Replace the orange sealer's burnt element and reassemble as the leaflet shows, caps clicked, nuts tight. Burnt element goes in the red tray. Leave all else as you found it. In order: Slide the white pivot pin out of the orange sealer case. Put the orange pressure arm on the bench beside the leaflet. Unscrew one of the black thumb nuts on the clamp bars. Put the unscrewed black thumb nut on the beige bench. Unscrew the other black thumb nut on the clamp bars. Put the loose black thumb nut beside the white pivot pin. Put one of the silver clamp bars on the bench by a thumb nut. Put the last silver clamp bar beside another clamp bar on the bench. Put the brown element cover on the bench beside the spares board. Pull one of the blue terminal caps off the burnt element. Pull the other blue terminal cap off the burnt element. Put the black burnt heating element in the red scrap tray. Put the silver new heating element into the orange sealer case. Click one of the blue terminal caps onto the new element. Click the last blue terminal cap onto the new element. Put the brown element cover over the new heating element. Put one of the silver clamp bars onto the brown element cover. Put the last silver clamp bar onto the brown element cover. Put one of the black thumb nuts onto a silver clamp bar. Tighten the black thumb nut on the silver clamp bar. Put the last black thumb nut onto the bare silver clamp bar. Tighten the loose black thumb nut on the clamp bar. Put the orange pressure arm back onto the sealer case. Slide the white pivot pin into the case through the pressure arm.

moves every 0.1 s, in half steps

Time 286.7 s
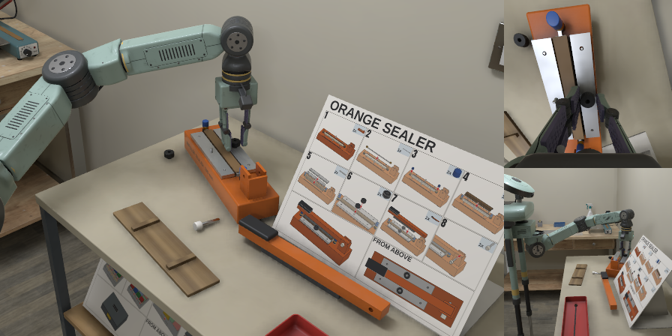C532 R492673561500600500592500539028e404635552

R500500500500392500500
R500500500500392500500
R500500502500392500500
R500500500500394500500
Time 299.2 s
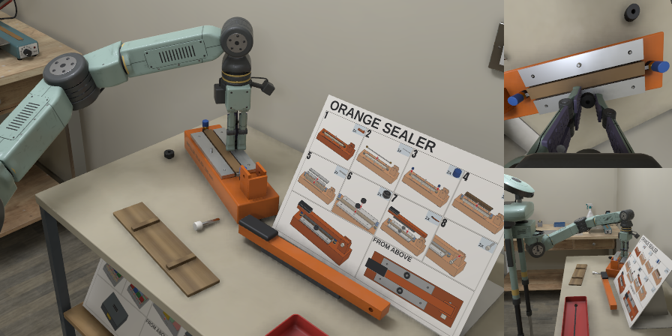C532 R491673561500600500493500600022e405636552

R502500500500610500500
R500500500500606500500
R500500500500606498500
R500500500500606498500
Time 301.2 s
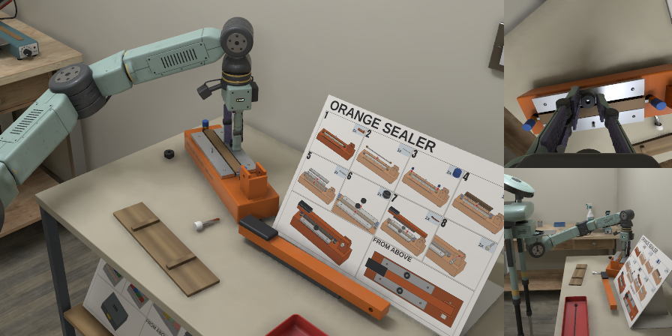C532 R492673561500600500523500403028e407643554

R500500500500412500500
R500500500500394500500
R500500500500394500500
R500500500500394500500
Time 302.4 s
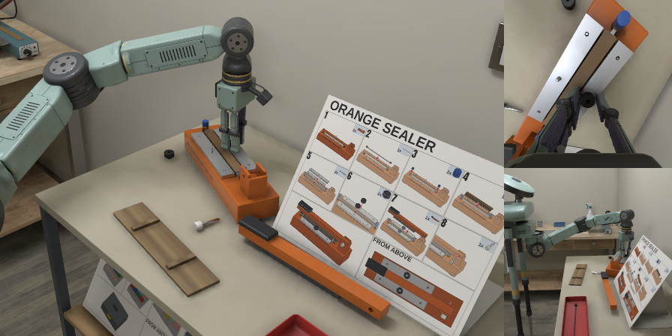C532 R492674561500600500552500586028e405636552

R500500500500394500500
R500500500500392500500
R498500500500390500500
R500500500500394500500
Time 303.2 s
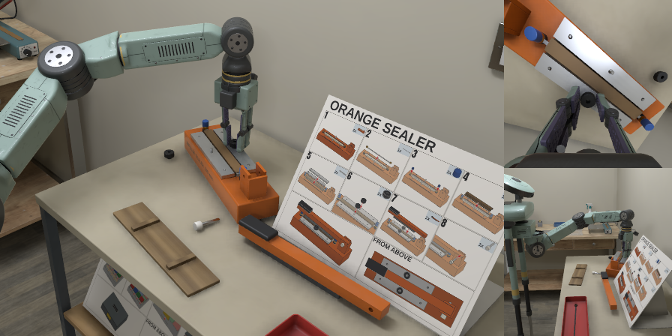C532 R492674561500600500407500536028e403629549

R500500500500394500500e500502502
R500498500500394500500
R500500500500392500500e498498498
R500500498500392500500e500504502
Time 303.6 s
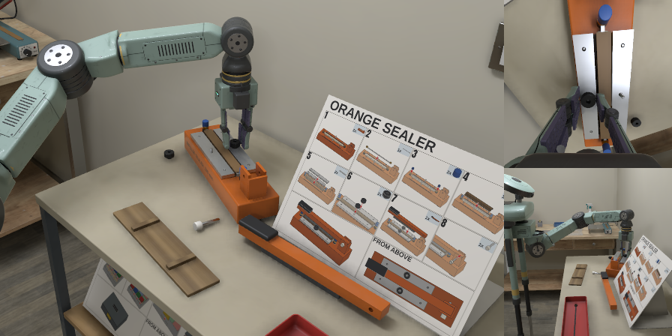C532 R492673561500600500410500457028e403628549

R500500500500392500500
R500500502498394500500
R500500500500398500500
R500500498500418500500
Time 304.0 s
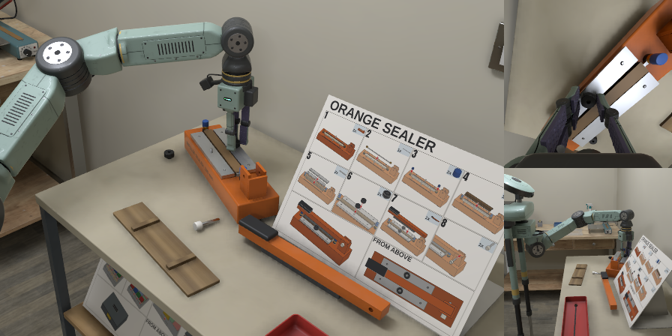C532 R492674561500600500466500406028e403627548

R500500500500448500500
R500500500500474500500
hold
R500500500
R500500500500500500488
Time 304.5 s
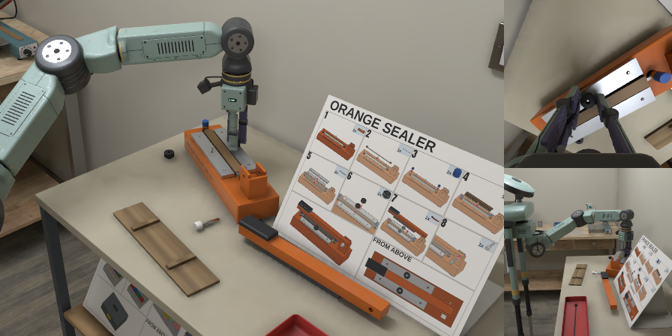C532 R492673560500600500483500402028e403625548

hold
hold
hold
hold
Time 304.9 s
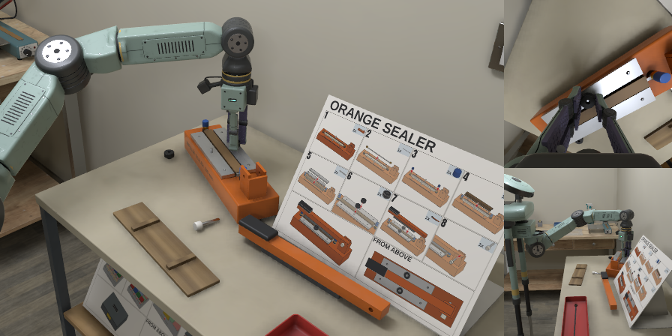C532 R492673560500600500483500401022e403625548

R500500500500500500492
hold
R500500500500500500504
hold
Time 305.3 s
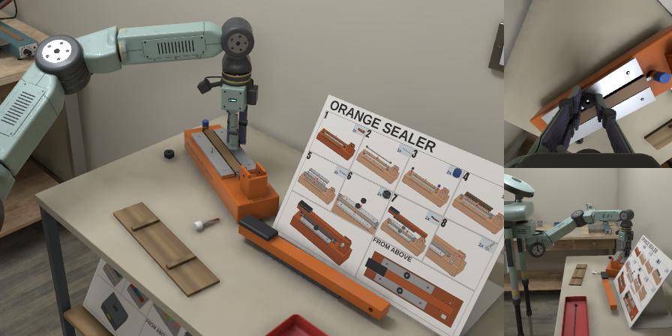C532 R492673560500600500483500402022e403625548

hold
hold
hold
R500500502500544500500
R500500502500588500500
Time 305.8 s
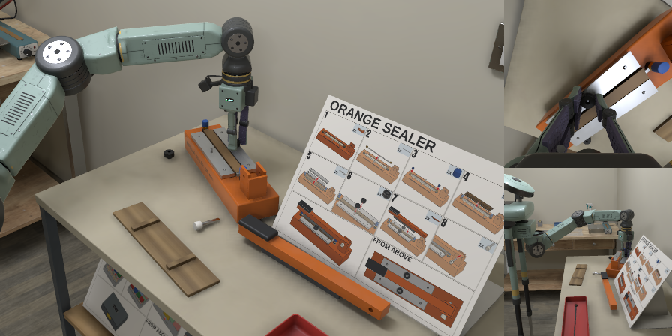C532 R492673560500600500461500408022e403626548

R500500502500602500500
R500500502500606500500
R500500502500606500500
R500500502500604500500
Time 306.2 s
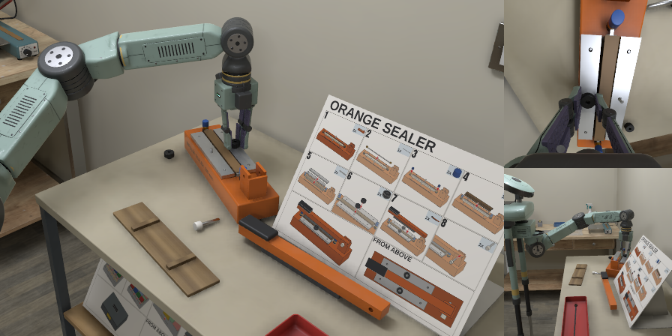C532 R491674560500600500411500455022e403630550

R500500502500604500500
R500500502500606500500
R502500502500606500500
R502500502500604498500
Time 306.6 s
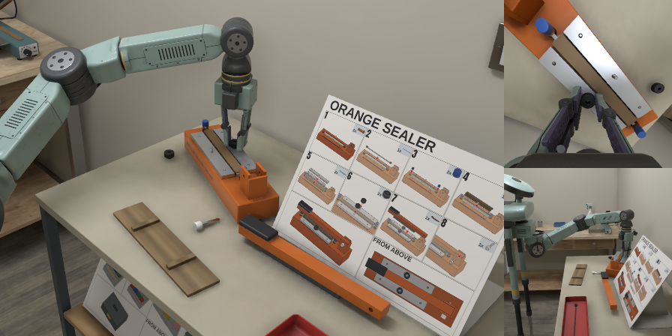C532 R491674560500600500409500541022e404633551

R502500502500606498500
R502500502500604498500
R502500502500606498500
R502500500500604498500
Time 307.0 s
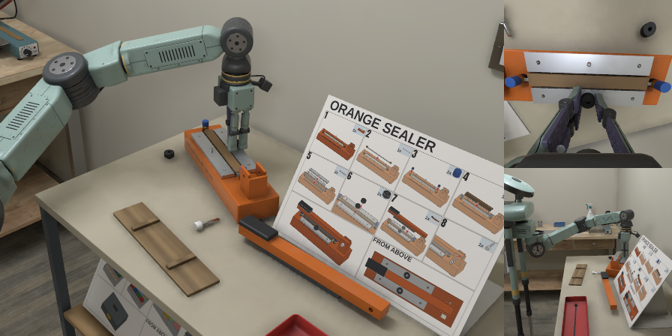C532 R491674561500600500465500594022e405636552

R502500500500604498500
R502500500500606498500
R502500500500606500500
R502500500500604500500
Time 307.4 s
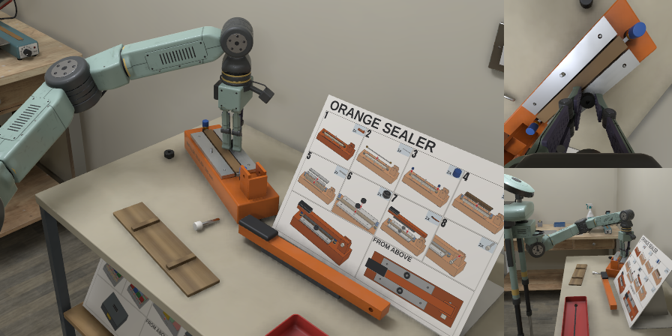C532 R491674561500600500544500590022e405639553

R502500500500604498500
R502500500500604498500
R502500500500606500500
R500500498500606500500e498494498
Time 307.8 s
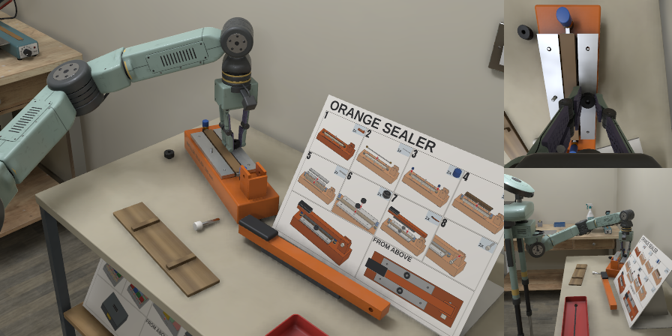C532 R492674561500600500595500532022e406641553

R500500498500602498500
R500500500500604500500
R500500500500606500500
R500500500500600500500
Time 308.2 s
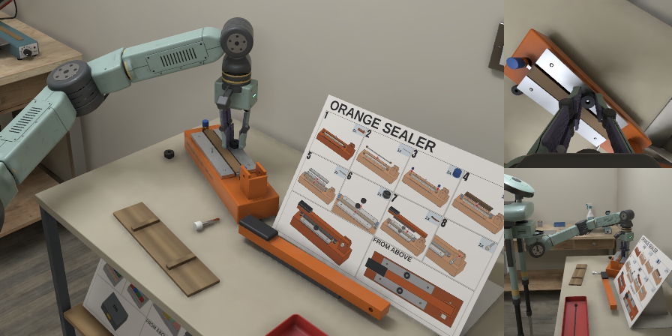C532 R492674561500600500589500455022e406641553

R500500500500578500500e498498500
R500500500500554500500e494484497
R500500500500526500500
hold
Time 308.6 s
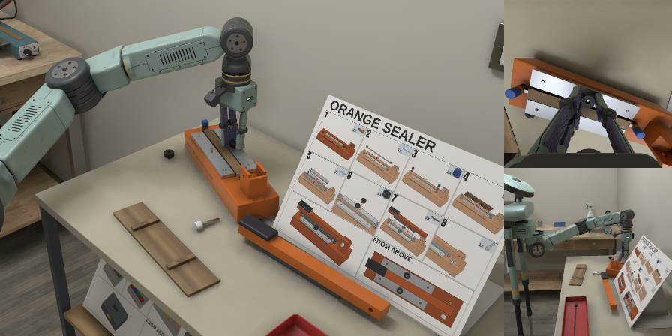C532 R492674560500600500570500429022e406639553

R500500500500504500500
hold
hold
R500500500500500500510
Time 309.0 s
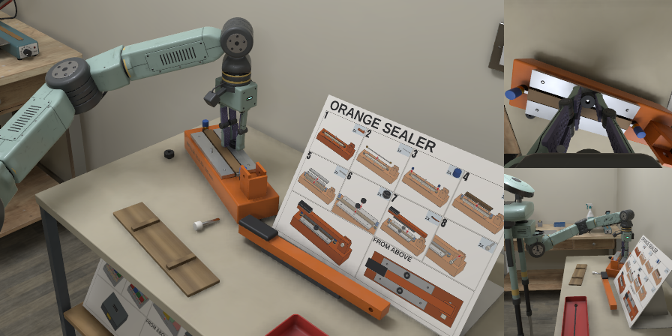C532 R492674560500600500570500428022e406639553

hold
hold
hold
hold
hold
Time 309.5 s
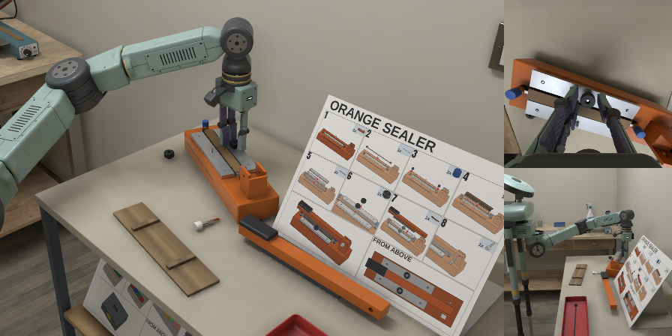C532 R492674560500600500570500428032e406639553

R500480500
R498462502500498500500
R486460505500490500500
R475472508500480500506
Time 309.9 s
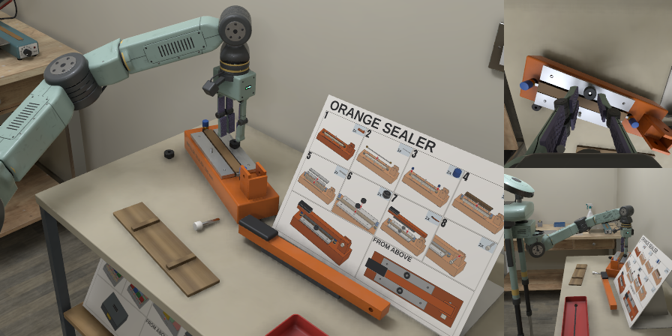C532 R490668561500600500572500430032e406636552

R467486511500470500500
R463500514500466500500
R463506514500466500500
R461506514500466500500
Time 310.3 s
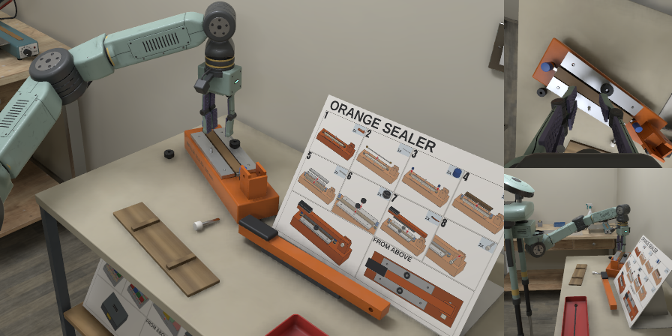C532 R483666564500600500587500450038e397635555

R461506514500466500500
R461506514500466500500
R461506512498466500500
R461506512498466500500
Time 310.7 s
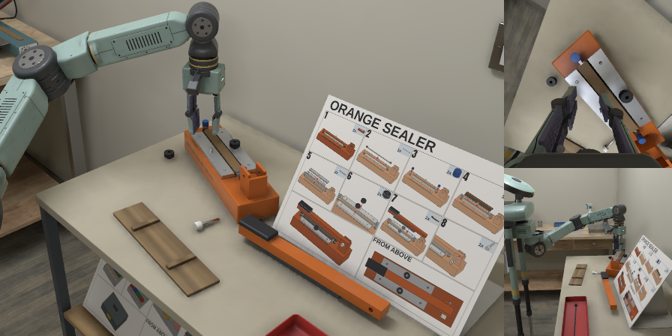C532 R473668567501600500597499477038e388635557

R461506514500466502500
R461506516500466502500
R461506514500466500500
R463506512498466500500
